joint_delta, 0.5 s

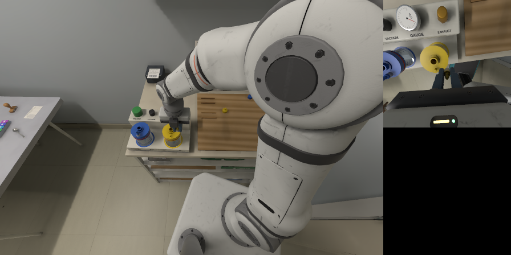R joints -58 14 123 -1 44 42, 281 347 183, 0 -2 -100, 28 -96 1, 15. Torso joints 530. Base. Head 20 57. Camera -11 174 717, 51 19 -84, 35 -94 0

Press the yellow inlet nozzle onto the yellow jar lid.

R456512469506516539485 B500500500
